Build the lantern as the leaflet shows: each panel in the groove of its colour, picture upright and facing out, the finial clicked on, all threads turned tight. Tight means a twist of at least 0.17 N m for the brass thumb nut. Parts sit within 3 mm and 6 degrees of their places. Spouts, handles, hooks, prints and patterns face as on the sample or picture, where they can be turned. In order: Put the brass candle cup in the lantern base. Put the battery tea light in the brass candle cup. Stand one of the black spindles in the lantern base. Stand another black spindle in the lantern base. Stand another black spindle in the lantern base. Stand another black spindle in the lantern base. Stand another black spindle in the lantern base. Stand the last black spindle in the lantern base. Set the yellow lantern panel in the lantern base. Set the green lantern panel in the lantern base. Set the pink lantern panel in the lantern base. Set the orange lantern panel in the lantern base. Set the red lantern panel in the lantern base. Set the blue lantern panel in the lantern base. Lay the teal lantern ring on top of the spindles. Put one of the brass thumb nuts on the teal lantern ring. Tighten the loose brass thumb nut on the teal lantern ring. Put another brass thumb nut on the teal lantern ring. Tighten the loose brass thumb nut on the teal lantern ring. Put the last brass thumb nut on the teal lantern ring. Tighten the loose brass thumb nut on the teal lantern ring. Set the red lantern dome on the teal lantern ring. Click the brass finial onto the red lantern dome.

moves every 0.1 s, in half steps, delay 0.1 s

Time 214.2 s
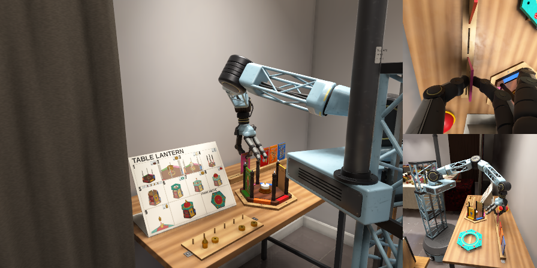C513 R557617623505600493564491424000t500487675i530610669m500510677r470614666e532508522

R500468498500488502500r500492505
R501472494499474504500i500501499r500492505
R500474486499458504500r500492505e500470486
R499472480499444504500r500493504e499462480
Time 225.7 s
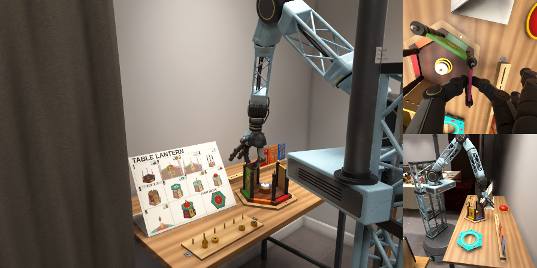C513 R557616575494600507436491576000t500486676i530611668m500509678r470609670e564450507

R502502500500502500500t500506497i500492505m500490496r500494504
R500504500500508500500t500504498i500492505m500493497
R500506500500510500500t500503499i500495503m500494498r500498501
R500506500500510500500i500500499m500495498r500503498
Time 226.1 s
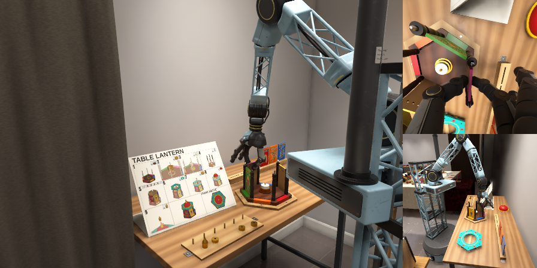C513 R557616575494600507438491578000t500486676i530601673m500509678r470604673e564450507

R502508500500506500500t500503499i500505497m500496498r500506496
R500508500t500502499i500508495
Ri500509495m500497499r500505496
R500504500i500509495r500504497
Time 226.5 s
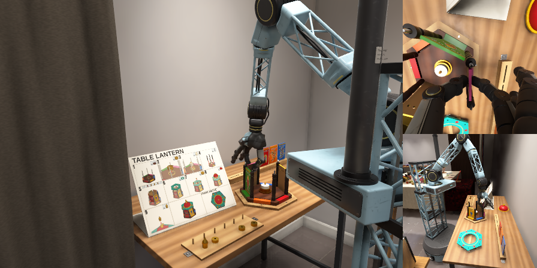C513 R557618575495600507441491581001t500485676i530603672m500510678r470608670e563451508

Ri500507495r500505496
Ri500506496m500497499r500505497
Rt500501500i500504497r500504497
Ri500504498r500503498
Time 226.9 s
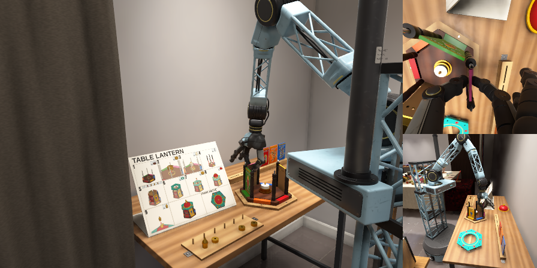C513 R557618575495600507441491580001t500485676i530612666m500510678r470613666e563451508

Ri500502498r500502498
Rm500498499
Rt500501500i500498501m500499500r500499500
Rt500500499i500499500m500501500r500499501
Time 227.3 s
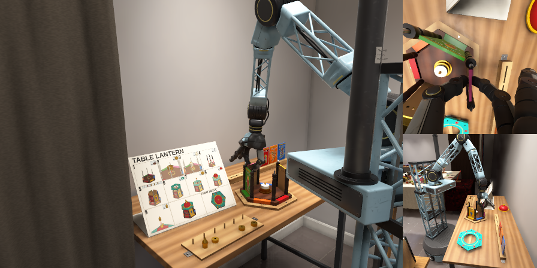C513 R557618575495600507441491580002t500485676i530613667m500510678r470616664e563451508

Rt500499500i500499500
Ri500499500m500501500
Rt500498500i500499500m500501500
Rt500496500i500509493m500503500
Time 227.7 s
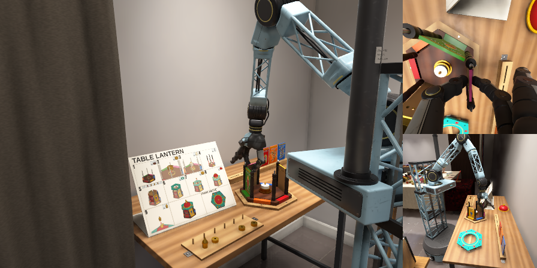C513 R557618575495600507441491580004t500484676i530605672m500512679r470615665e563452508

Rt500493500i500513491m500508500r500503498
Rt500492500i500515489m500509500r500506495
Rt500495500i500511492r500507494
Rr500506495
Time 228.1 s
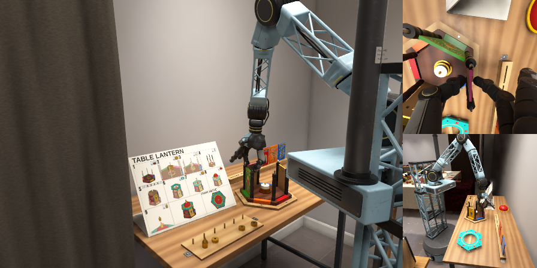C513 R557618575495600507441491581018t500478676i530613667m500519678r470618662e563452508

Ri500512490r500505496
Ri500508493
hold
Ri500502498
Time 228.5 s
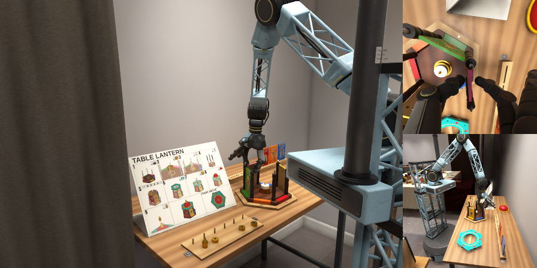C513 R557618575495600507441491581021t500477676i530623659m500521679r470624657e563452508

hold
hold
hold
hold
R500482500e496492485
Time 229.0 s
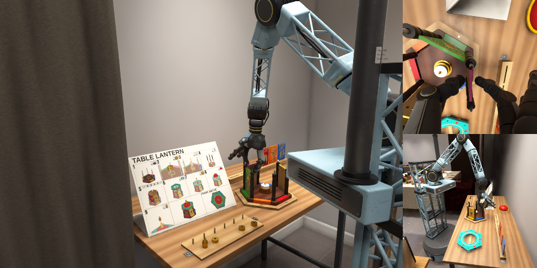C513 R557618575495600507441491580021t500477676i530624657m500521679r470625657e563452508

R500464500e497482473
R500452498e502474466
R502452500t500501500m500499499e506474469
R505448507e508476471
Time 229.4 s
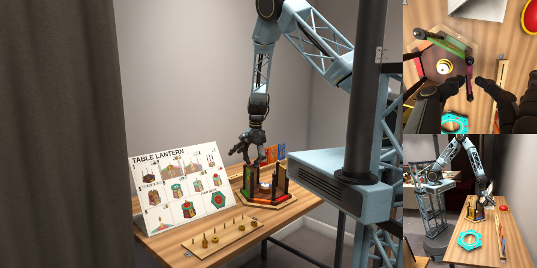C513 R557611575494600507441491581021t500477676i530624657m500521679r470624657e563449504

R510444519e509478475
R524448545
R539458572
R554478594500498500500
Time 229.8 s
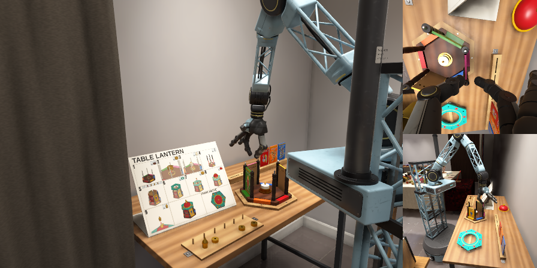C513 R560601581495600507441491580019t500477676i530624657m500520678r470624657e565444500

R559494604
R561508607500498500500e519542575
R559512608500498500500e517548575
R559512606e521550573
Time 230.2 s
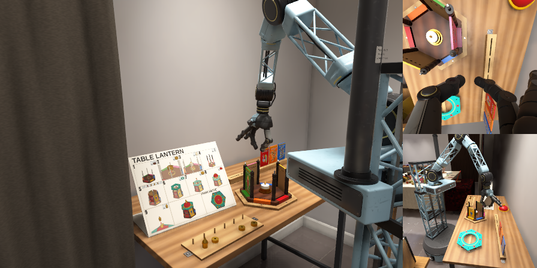C513 R572600601495600506440492580019t500477676i530624657m500520678r470624657e570450511

R561512607502498500500e527550574
R563512607e531552573
R561512607502498500500e533556571
R559512606502498500500e535560569
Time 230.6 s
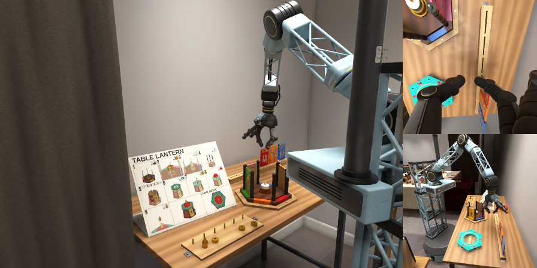C513 R583602623495600506439492579019t500477676i530624657m500520678r470624657e574460527

R559512606502498500500e537564569
R561514607502498500500e542568568
R561514605502498500500e546572566
R558512600e548572563
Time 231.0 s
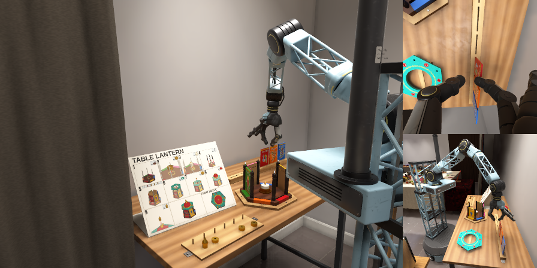C513 R595605644495600506438492578019t500477676i530624657m500520678r470624657e582474541

R551510593e547570554
R539508572502498500500e539558541
R528506550e529542528
R513502524e515518512
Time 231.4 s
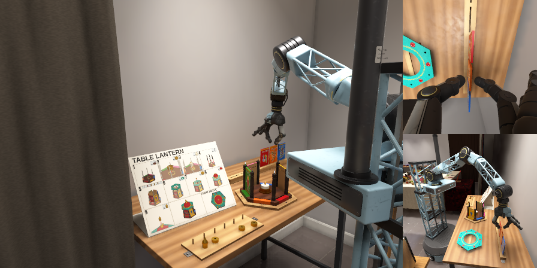C513 R605607661495600506437492577019t500477676i530624657m500520678r470624657e591488553

R505500509e504504501
hold
R498498500502500500500
hold
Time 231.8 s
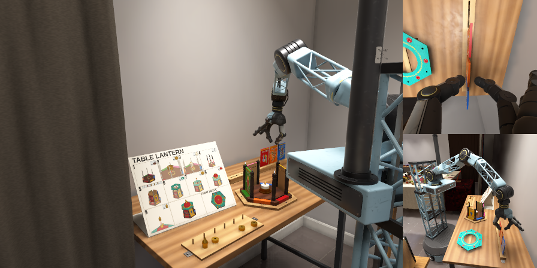C513 R606607663495600507437492577019t500477676i530624657m500520678r470624657e593491554

hold
hold
R500510500
R502522502
R502532502
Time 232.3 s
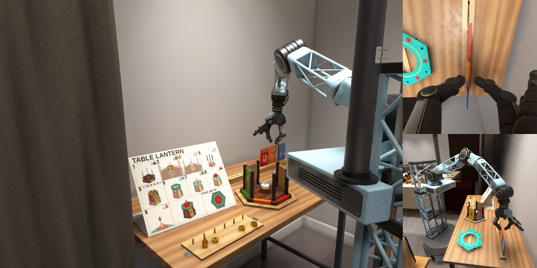C513 R606608663494600507437491577019t500477676i530624657m500520678r470624657e593491554

R500534502
R500534500
R500534500t500501500m500499500
R500530500t500505500m500496500
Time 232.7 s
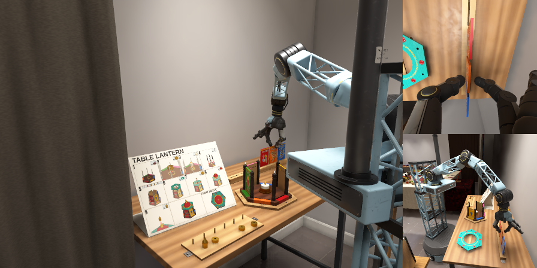C513 R606614664495600507437491577019t500477676i530624657m500520678r470624657e593495556

R500526500
R500516500t500505500m500496500
Rt500505500m500496500
Rt500505500m500496500
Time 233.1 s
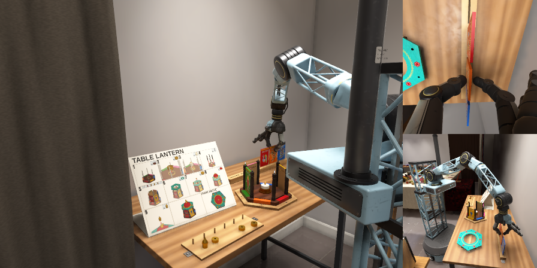C513 R606620664495600507437491577011t500482676i530624657m500517678r470624657e593498557

Rt500505500m500496500
Rt500505500m500496500
Rt500505500m500496500
Rt500501499m500497499
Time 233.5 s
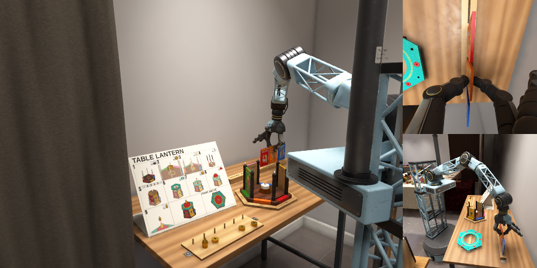C513 R606620664494600507437491577003t500487676i530624657m500513678r470624657e593498557

Rt500505497i500496504m500491496r500497503
Rt500508496i500493506m500485493r500493506
Rt500510495i500493506m500485493r500493506
Rt500510496i500492506r500492506
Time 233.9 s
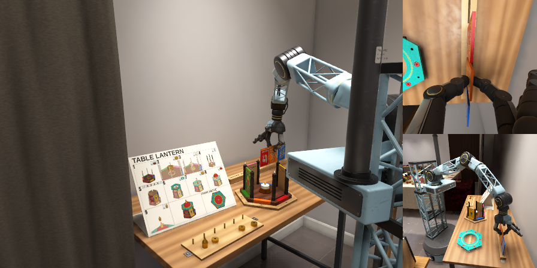C513 R606620664494600507437491577000t500488675i530622660m500511677r470622659e593498557

R500490500i500492506r500492506
R500474500i500492506r500492506
R500462500i500492505r500492505
R502460498i500492505r500492505
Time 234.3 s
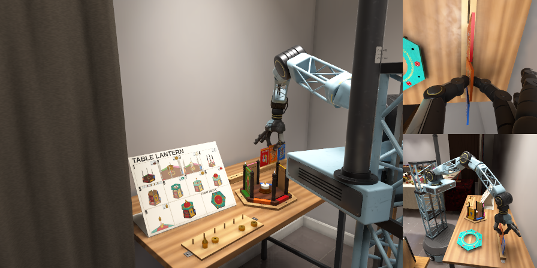C513 R606618664494600507437491577000t500488675i530612667m500511677r470613667e593496557

R502456500500502500500i500493504r500493504e493480489
R500444500500508500500i500493504r500492504
R498426500498512500500
R498404498498516500500i500495503r500494503
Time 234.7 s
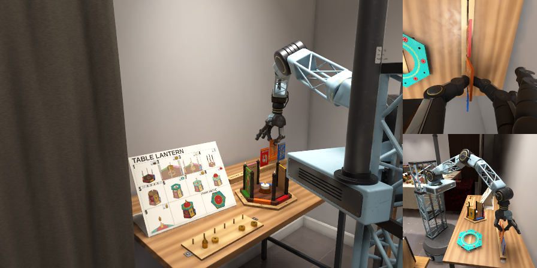C513 R606608664495600507439491578000t500488675i530604672m500511677r470604672e592492555

R501388496498518500500i500496502r500494503
R497382490500520500500e488444468
R489390472498522500500e477438459
R480404449498526500500
